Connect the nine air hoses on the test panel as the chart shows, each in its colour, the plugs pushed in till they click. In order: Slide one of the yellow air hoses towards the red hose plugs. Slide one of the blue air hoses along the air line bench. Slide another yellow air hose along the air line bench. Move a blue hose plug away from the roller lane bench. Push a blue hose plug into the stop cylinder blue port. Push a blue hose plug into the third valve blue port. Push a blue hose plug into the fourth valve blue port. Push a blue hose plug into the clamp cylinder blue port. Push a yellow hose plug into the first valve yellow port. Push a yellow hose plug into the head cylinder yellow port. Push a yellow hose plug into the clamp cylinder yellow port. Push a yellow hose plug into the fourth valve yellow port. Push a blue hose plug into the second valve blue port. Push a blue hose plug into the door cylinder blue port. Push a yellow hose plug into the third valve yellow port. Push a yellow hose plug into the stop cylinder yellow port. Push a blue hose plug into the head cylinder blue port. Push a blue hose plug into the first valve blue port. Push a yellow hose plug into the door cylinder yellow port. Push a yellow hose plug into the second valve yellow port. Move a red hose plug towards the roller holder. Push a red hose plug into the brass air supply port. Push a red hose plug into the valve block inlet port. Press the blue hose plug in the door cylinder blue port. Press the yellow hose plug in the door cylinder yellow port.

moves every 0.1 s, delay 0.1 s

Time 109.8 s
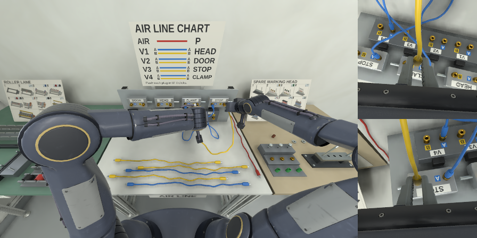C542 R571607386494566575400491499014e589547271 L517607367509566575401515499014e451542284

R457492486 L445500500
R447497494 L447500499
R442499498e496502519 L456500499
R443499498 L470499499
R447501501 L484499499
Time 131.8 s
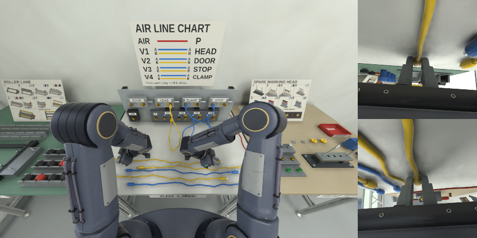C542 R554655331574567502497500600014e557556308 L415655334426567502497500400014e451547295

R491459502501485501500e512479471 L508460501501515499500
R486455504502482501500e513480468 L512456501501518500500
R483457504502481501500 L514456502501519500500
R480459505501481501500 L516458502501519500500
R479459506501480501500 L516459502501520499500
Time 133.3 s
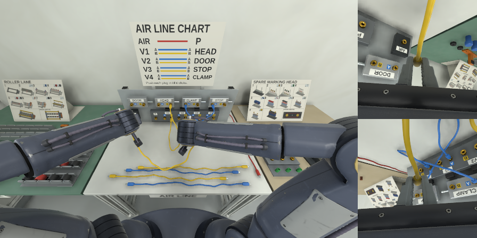C542 R528610348532569565415491552014e572540274 L436608358464568564415505447014e425539255

R480496524502480502500 L514494546501520499500
R480495524502479502500 L514497546501520499500
R480496523502480502500 L511505544501520498500
R480496521502480502500 L507513541502520498500
R484497518501484502500 L504515533502516499500
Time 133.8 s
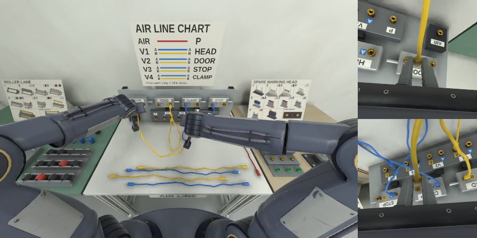C542 R517608361505567574402487518014e574541275 L443606382491568573402507481014e431539268

R488497513501488501500 L503513523501512499500
R494497505501494501500 L502507511500507499500
R498499500
R500499498500499500500
hold
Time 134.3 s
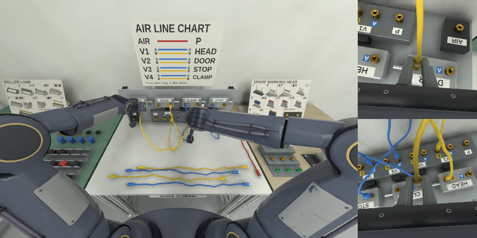C542 R512607367490566575401485500014e575542276 L444612393506566574400509500014e428542277

hold
L500500503
L500501508501501500500
L500501512
L500499514
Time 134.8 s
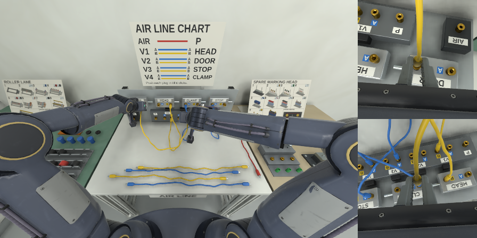C542 R512607367489566574401485499014e575542277 L444612394506566575400509500014e428543279

L500499516
L500499517
L501499511
L500498508
L500499501
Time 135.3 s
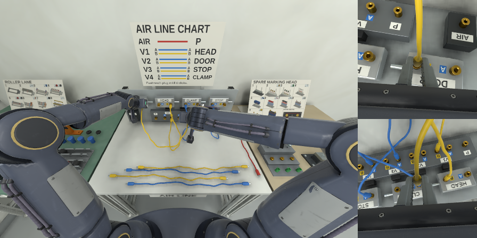C542 R512607368490566575401485499014e575542278 L444612400506568573400509500014e428545286

L500499495
L500498494
hold
hold
L501499498
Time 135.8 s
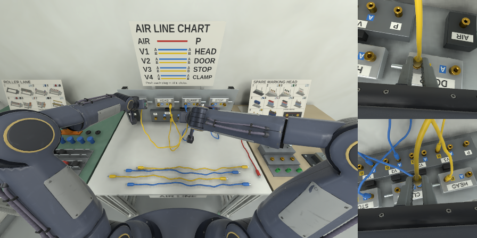C542 R512607367490566574401485499014e575542277 L444612398506566575400509500014e428544282

hold
R503500499 L501499497
R511500499 L500498491
R522499499 L500496482
R537498499 L501489469
R549499499 L504483462
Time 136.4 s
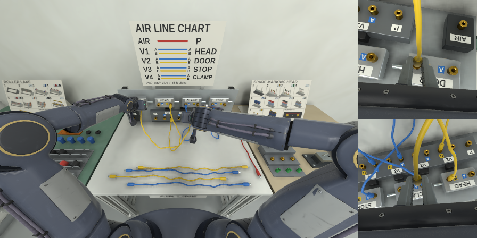C542 R516607367490566574401485499014e576542273 L444612395506566575400509501014e428543279

R556500499 L513481465
R559500499 L525485473
R557500499 L539492486
R557499500 L550497495
R558499500 L556500498
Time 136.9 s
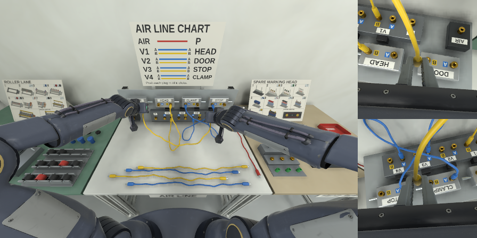C542 R543607368489566575401485499014e580540258 L454604381506566575400509500014e428539267

R556499499 L557499498
R545499498 L556499498
R530499499 L554499499
R515499499 L554499499
L556499499
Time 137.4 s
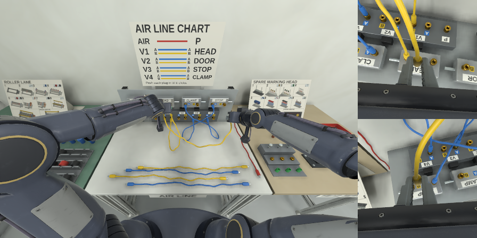C542 R568607368490566575401485499014e579540251 L482605381506566575400509500014e440539274

L555499498
L554499498
R499499499 L553499499
L553500500
L550502502
